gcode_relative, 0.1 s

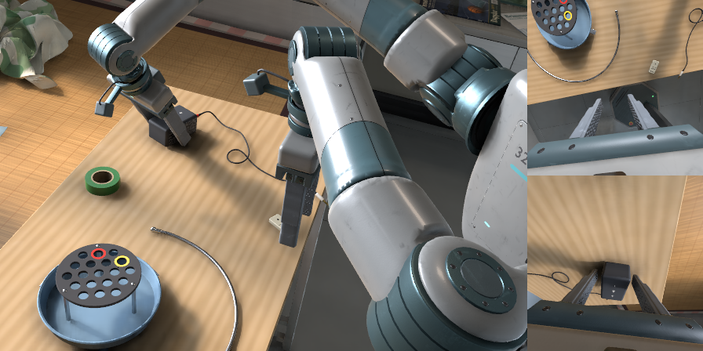R 405 -646 22, -46 -19 -86, 39 -92 0, 80. L 395 -182 170, -2 2 -100, -75 -66 0, 60. Camera 793 316 755, -43 -65 -63, -88 47 12

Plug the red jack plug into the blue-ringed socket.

T1 G91 G1 X0.0 Y0.0 Z0.0 A0.0 B0.0 C0.0 S79.7
